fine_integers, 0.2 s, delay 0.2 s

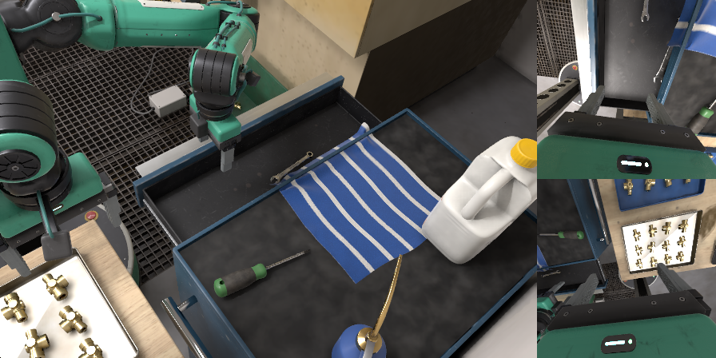R 574 76 396, 0 0 -100, 0 -100 0, 110. L 422 400 193, -1 0 -100, 100 -6 -1, 78. Camera 925 59 952, -41 41 -81, 61 78 9
57429,7575,39589,31385,-6,-32,11000,42160,40024,19276,-22823,-21569,133,7790

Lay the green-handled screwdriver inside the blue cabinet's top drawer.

57362,7468,39652,31406,-11,-14,11000,51180,35977,19556,-23182,-21181,27,7790
